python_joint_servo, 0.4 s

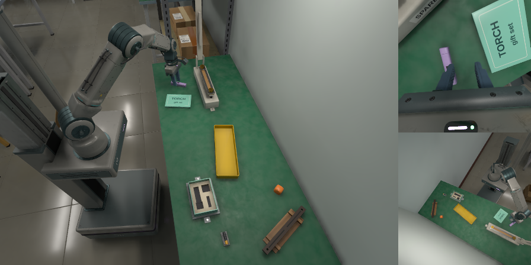R joints -32 45 29 89 146 -54 97, 447 430 68, 11 -6 -99, -40 -92 1, 38. Torso joints 495. Base. Camera 520 -584 888, 4 61 -79, 100 -6 0
arm.servo_j([-0.553, 0.778, 0.503, 1.553, 2.546, -0.942, 1.701])
arm.gripper.move(0.038)
torso.move(0.495)
base.move(0.000, 0.000, 0.000)

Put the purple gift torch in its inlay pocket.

arm.servo_j([-0.601, 0.860, 0.539, 1.423, 2.542, -0.998, 1.651])
